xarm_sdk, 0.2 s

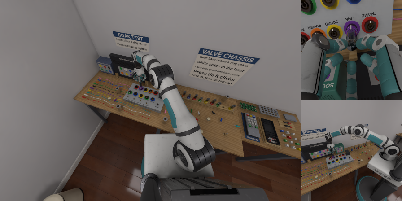R 726 278 186, 0 0 -100, 100 4 0, 33, tips 0 -24 147, 24 -8 147, 14 20 146, -14 19 146, -24 -8 147. Base. Camera 14 188 902, 55 -1 -84, -2 -100 0
arm.set_servo_cartesian([725.9, 277.8, 186.4, -179.9, 0.1, 92.0])
arm.set_gripper_position(177)
arm.move_thumb(0.0, -24.4, 146.5)
arm.move_index(23.8, -7.6, 146.8)
arm.move_middle(14.4, 20.3, 146.3)
arm.move_ring(-14.3, 19.4, 146.0)
arm.move_little(-23.8, -7.5, 146.9)
base.move(0.0, 0.0, 0.0)

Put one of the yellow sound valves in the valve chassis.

arm.set_servo_cartesian([720.5, 259.4, 185.4, -179.8, 0.1, 92.3])
arm.set_gripper_position(195)
arm.move_thumb(0.0, -26.5, 146.5)
arm.move_index(24.2, -7.5, 146.8)
arm.move_middle(15.4, 21.3, 146.3)
arm.move_ring(-15.3, 21.4, 147.0)
arm.move_little(-24.2, -7.9, 146.9)
